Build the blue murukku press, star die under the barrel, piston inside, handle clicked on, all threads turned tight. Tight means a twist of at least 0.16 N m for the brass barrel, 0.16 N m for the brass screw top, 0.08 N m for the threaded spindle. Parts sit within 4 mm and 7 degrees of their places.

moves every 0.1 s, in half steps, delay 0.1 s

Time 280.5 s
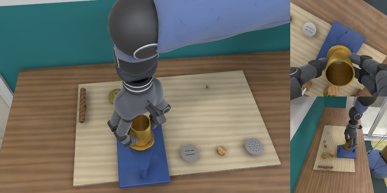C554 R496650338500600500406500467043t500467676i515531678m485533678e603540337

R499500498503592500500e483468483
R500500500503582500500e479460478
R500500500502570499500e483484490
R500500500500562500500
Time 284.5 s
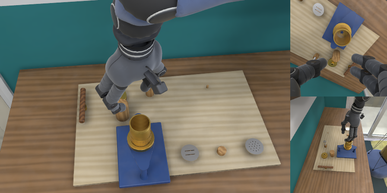C554 R491623347489598520421504438052t500463677i515537678m485537678e606507317

R476498539525404484500e471492491
R478508538526402481500e466498495
R479520535529402479500e463502497
R482530533530402476500e460506499
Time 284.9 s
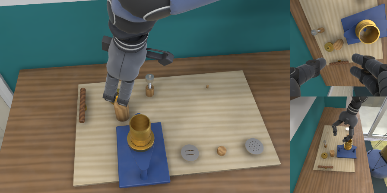C554 R485624357484594529491528404054t500461677i515538678m485537678e601501311

R483536527531402475500e458508500
R485542523532402472500e457510502
R488548518531404471500e454512504
R489554515531406468500e447514506
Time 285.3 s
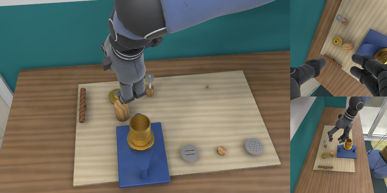C554 R482633364480591537560541431054t500461677i515538678m485537678e594499308

R491556514530406466500e445518505
R491560511527406463500e439522504
R493564510525406460500e433526506
R493568510524408461500e436536517
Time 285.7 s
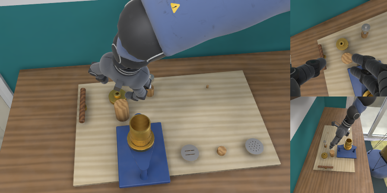C554 R480645367478589540596526495054t500461677i515538678m485537678e584499305

R493570510522416462500e453554537
R495564506518432470500e478570558
R497552502512450479500e496574567
R500530500506472488500e499556550
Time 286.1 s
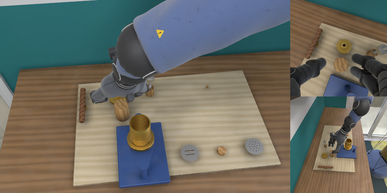C554 R479658370478589540589502545054t500461677i515538678m485537678e580508312

Re494538529
hold
hold
hold
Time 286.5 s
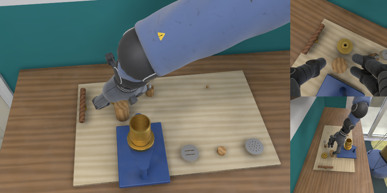C554 R479659369477589540587500549054t500461677i515538678m485537678e581509314

hold
R502518496e497544534
R504534495t500505500i500495500m500495500e507566554
R505548496t500506500i500494500m500494500e508582563
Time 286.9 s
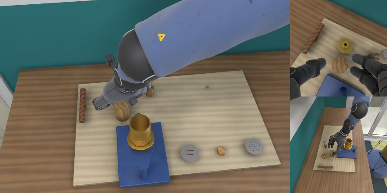C554 R480663369478589540587500549052t500462677i515537678m485536678e583514318

R500548497t500506500i500494500m500494500e505582558
R499538496t500506500i500494500m500494500e501572549
R499524496503500500500t500506500i500494500m500494500e500558537
R499510496t500506500i500494500m500499500
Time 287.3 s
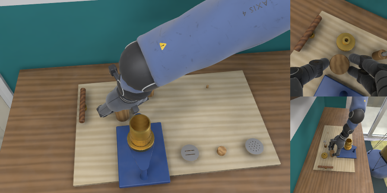C554 R480670369477589540587500549038t500470677i515529679m485530679e586524326

Rt500502499i500498499m500498499
Rt500505498i500496499m500496499
Rt500506497i500495498m500495498
R498496497t500506498m500495499
R499474496e515530521
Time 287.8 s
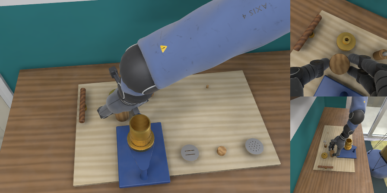C554 R480671369477589541587500549036t500470677i515529678m485529678e586525327

R499444496500498500500e543540533
R506410491499494498500e568546540
R507384483498490497500e564518520
R512372472498486497500e551478493
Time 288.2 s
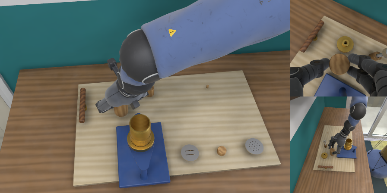C554 R481657368476589539586500552036t500470677i515529678m485529678e600528331

R512372459499484498500e544454476
R522378445499484498500e546452472
R530388432498484497500e548456470
R537412419496486498500e547464473
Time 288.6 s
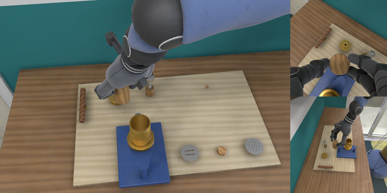C554 R485631359473589536579499561036t500470677i515529678m485529678e613515323

R540440412496488498500e542474480
R533478422499492498500
R523508444499496498500
R509518469
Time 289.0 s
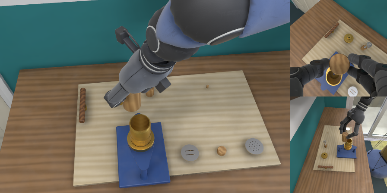C554 R492621343471590533574500567036t500470677i515529678m485529678e621510319

hold
hold
hold
hold
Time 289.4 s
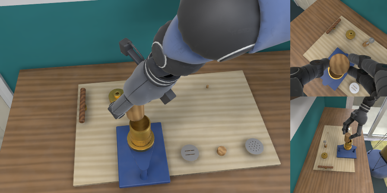C554 R493623341471590532574500567036t500470677i515529678m485529678e621510319

hold
R509506479500498500500
R517514463
R513518471500500500500
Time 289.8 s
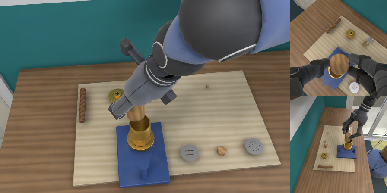C554 R494624339471590532574500568036t500470677i515529678m485529678e623510319

R505520486
R499520496
R498516497e485516513
hold
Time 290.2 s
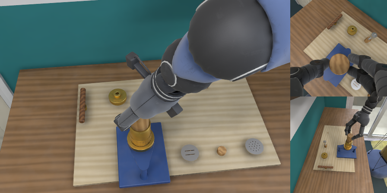C554 R496628336471590532574500567036t500470677i515529678m485529678e622512320

R499500496
hold
hold
R498512497
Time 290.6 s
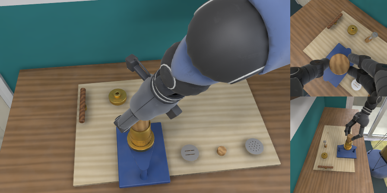C554 R496628336471590532574500567036t500470677i515529678m485529678e622511320

R498526497
R499534496
R499532496
R499526496
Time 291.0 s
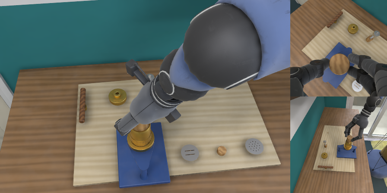C554 R495634336471590532574500567036t500470677i515529678m485529678e620514322

R499520496t500504499i500497499m500497499
R500512497t500501500i500499500m500499500
Rt500499500i500501500m500501500
Rt500498500i500502500m500502500
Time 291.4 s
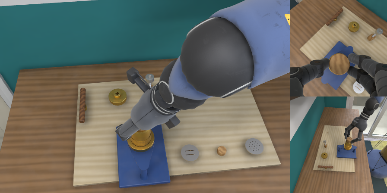C554 R496637336471590532574500567037t500470677i515529678m485529678e619516323

Rt500497500i500504500m500504500
Rt500496500i500505500m500505500
Rt500495500m500505500
Ri500503500
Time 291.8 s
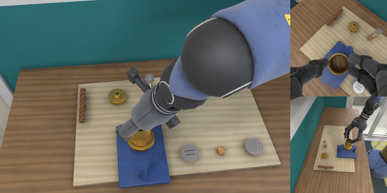C554 R496637336471590532574500567046t500466677i515534678m485533678e619516323

hold
hold
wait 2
R495484504502498499500
R490472517502496499500t500496500i500504500m500504500
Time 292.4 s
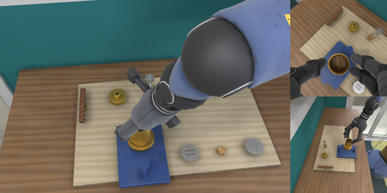C554 R496637337471590532574500567050t500463677i515536678m485536678e619515323

R478490548503492498500t500491500i500509500m500509500e485518513
R466524576505484494500e464536526
R457548595503478488500e443548534
R456558596502476482500e425550532
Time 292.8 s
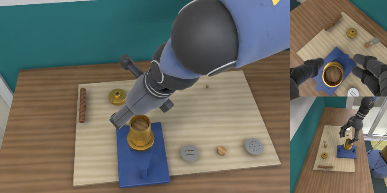C554 R490637349472591532568496574066t500455677i515543678m485543678e614519325

R456560593500474476500e404548527
R458564589497472472500e386550523
R459568586496472471500e372554518
R458572585495472472500e361562512
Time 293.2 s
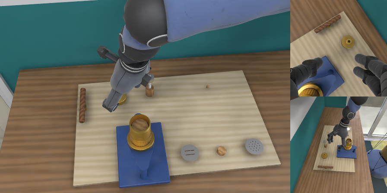C554 R482650369483595525551487585068t500454677i515544678m485544678e594525329

R460576578494476475500
R467572571495480479500
R477560551497486485500
R485544531499492491500
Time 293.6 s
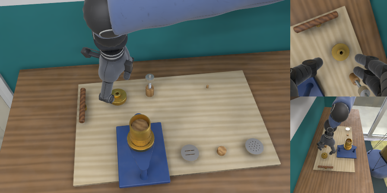C554 R476664384495598518534485593068t500454677i515544678m485544678e576534329

R494522512
R498508501
hold
hold
